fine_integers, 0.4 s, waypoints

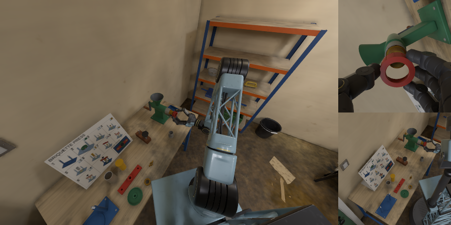R 645 -45 979, 72 69 -4, -39 36 -85, 53, tips 0 -34 175, 30 27 178, 0 42 178, -30 27 178. Camera 18 183 1695, 67 -17 -72, -25 -97 0
64489,-4521,97941,-12512,10157,-1983,5318,0,-3430,17513,3034,2731,17752,0,4218,17803,-3034,2710,17753

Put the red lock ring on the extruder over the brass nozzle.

65520,-4307,97513,-12512,10159,-1982,3817,0,-1323,16907,3034,1581,17383,0,2545,17514,-3034,1570,17388
